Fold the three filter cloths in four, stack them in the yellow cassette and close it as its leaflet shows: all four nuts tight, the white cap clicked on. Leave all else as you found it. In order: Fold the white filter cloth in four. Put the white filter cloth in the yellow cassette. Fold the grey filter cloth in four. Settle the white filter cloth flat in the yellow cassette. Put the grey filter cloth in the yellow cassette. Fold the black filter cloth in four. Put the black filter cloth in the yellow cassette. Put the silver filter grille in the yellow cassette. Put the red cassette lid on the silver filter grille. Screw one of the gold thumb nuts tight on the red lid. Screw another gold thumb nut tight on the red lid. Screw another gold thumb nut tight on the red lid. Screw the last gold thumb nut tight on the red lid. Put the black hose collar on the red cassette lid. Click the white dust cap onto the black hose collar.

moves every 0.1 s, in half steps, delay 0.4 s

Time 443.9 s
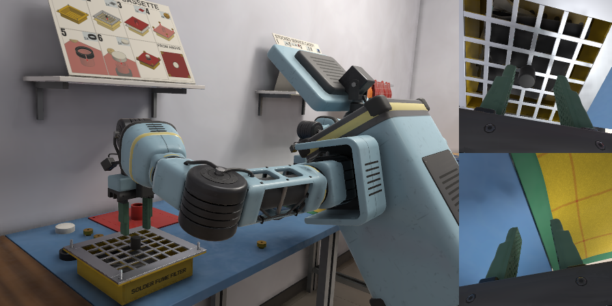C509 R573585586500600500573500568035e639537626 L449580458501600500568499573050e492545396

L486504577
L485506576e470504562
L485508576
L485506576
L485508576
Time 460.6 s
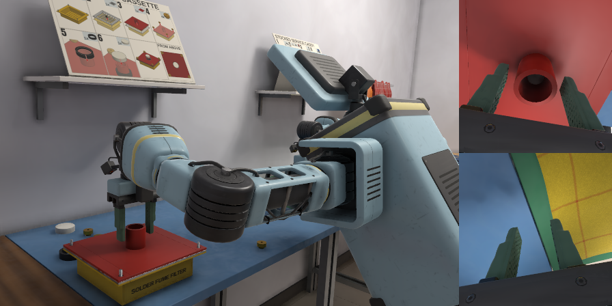C509 R573585587500600500573500568035e639537626 L451580451500600500570500572062e496544391

L473502562
L474504564500498500497
L476506562500498500500
L476510562
L476514562e472498552
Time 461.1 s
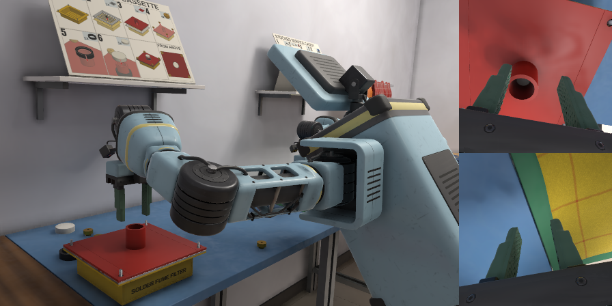C509 R573585587500600500573500568035e639537626 L446574461500600500568500573055e487544402

L474516564499500501495
L476514562
L477516561
L479526551
L484538542501500501497
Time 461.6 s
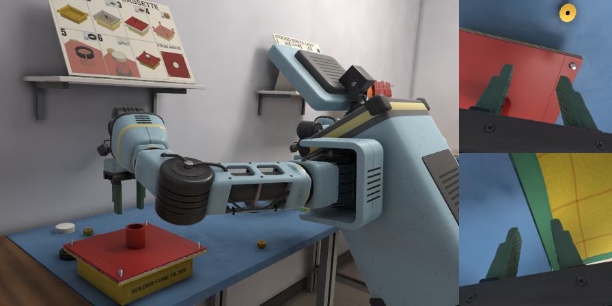C509 R573585587500600500573500568035e639537626 L440576478500600500567500574047e479545417

L489552526
L494560514
L498558504
L501548501
L500536500
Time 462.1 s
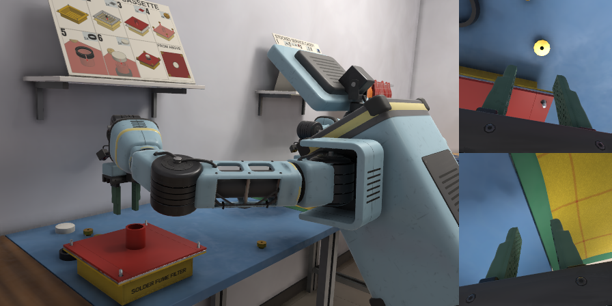C509 R573585587500600500573500568035e639537626 L435583492500600500567500574044e475548429

L500526500
L500514500
hold
hold
L500502500
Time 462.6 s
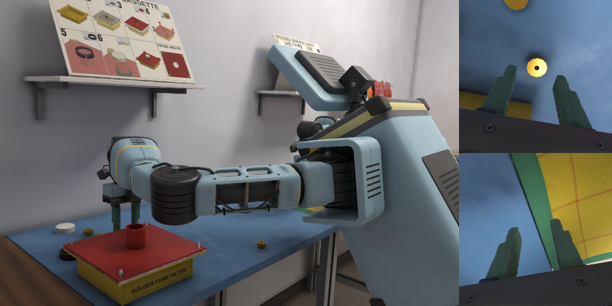C509 R573585587500600500573500568035e639537626 L434596493500600500567500574044e475552428

L500506500500500500497
L499510501
L499514501
L500518503
L501520501
L500518500
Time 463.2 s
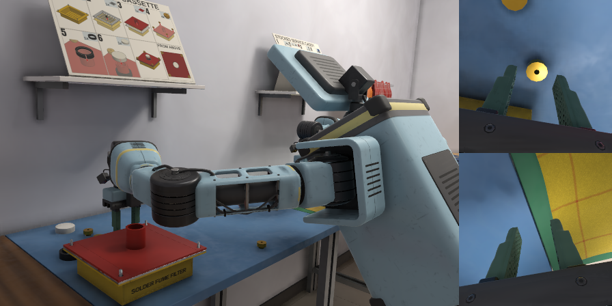C509 R573585587500600500573500568035e639537626 L434598493500600500567500574041e475553428

L500514500500498500497
L500510500
L500508500
hold
hold
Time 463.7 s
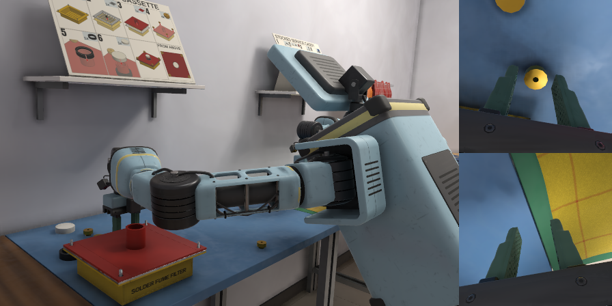C509 R573585587500600500573500568035e639537626 L434603494500600500567500574040e475554428

hold
L499500501501502499496
L499500501501502499492
hold
hold
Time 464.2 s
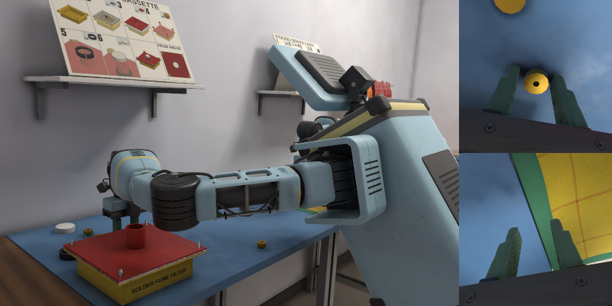C509 R573585587500600500573500568035e639537626 L434604494500600500567500574038e475555428

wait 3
L499500501500500500494
hold
L500500500500500500494
hold
hold
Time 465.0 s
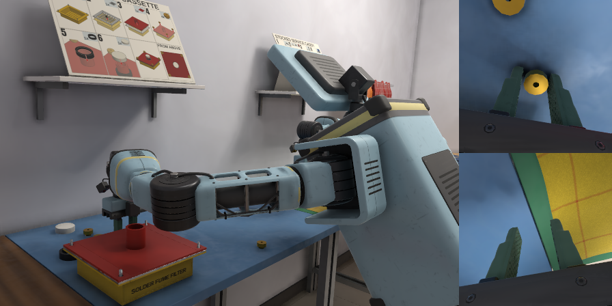C509 R573585587500600500573500568035e639537626 L434604494500600501567499574025e475555428

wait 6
L500492500
L500484500e499488501
L500474500
L500466500
L500456500
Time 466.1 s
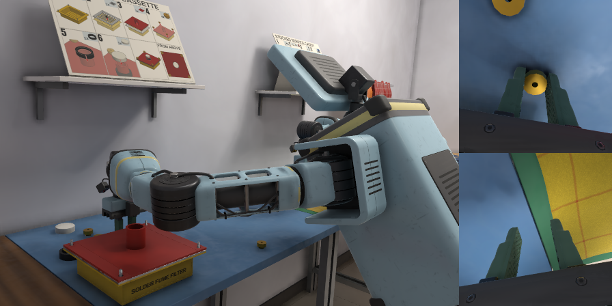C509 R573585587500600500573500568035e639537626 L434604494500600500567499574025e475554428

L500448500499500501500
L498440491
L497438479
L495438467
L492442459
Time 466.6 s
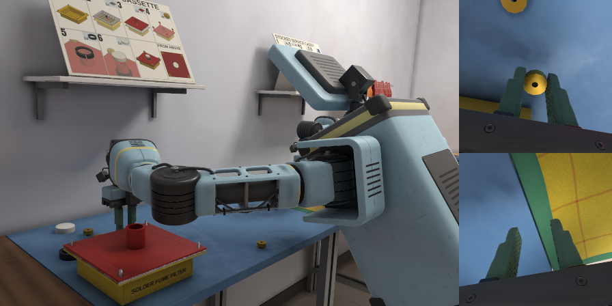C509 R573585587500600500573500568035e639537626 L434594494500600500567500574025e475551429

L492450453499500499500
L493460447
L495474437
L496484430
L498490429
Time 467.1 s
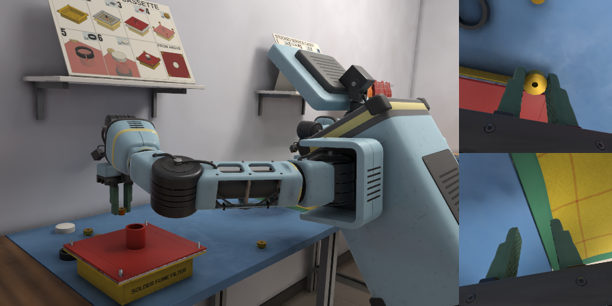C509 R573585587500600500573500568035e639537626 L432578485500600500567500574025e476546425

L498492429
L498492429
L498490429
L498490429
L499492428
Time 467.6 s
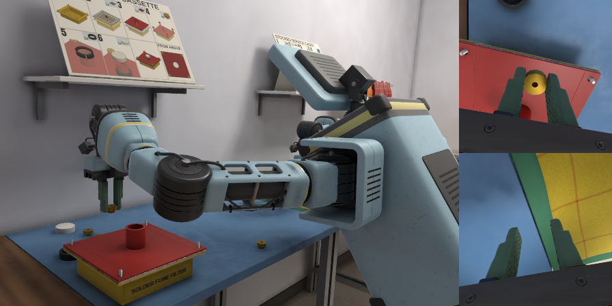C509 R573585587500600500573500568035e639537626 L431574467500600500568500574025e481545413

L504494429
L512496433
L527498438
L538500441
L543502443
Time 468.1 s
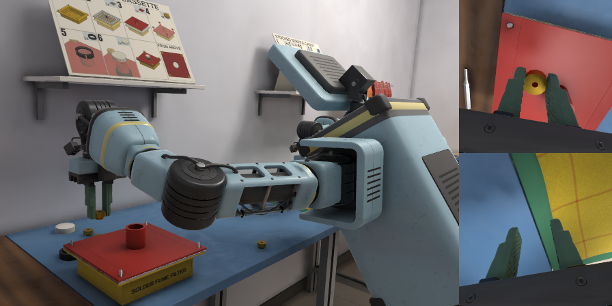C509 R573585587500600500573500568035e639537626 L431571448500600500567500574025e487544402

L543502443e549498450
L545502443e551504452
L545502443
L539502448
L533504456
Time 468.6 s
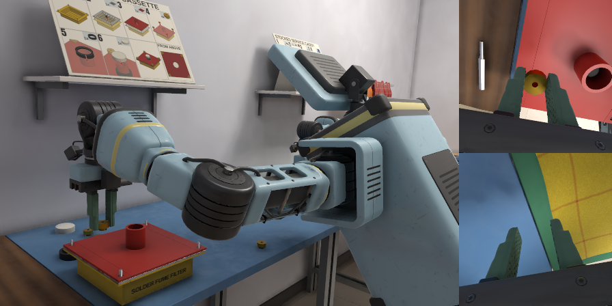C509 R573585587500600500573500568035e639537626 L440572431500600499567501574025e499543389

L527508467
L520514477e534488480
L513516485
L509514492
L504508496
